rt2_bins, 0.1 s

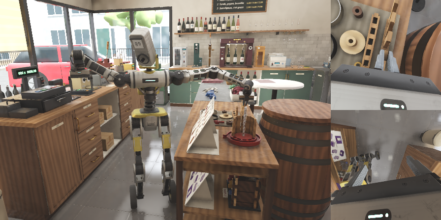R 303 -453 376, 0 0 -100, 0 -100 0, 110. L 99 777 144, -48 20 -85, 37 93 0, 11. Base. Camera 1791 -193 645, -94 17 -28, 18 98 -2

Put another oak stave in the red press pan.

0 128 128 128 128 128 128 0 128 128 135 128 128 128 255 128 128 128
